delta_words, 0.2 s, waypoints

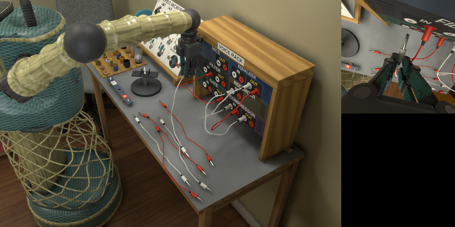R 52 789 1204, -2 100 -1, 50 0 -86, 13. Camera 1827, -2 65 76, 100 3 0

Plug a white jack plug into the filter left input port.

R right 4 down 6 away 2 tipright 1 close 13
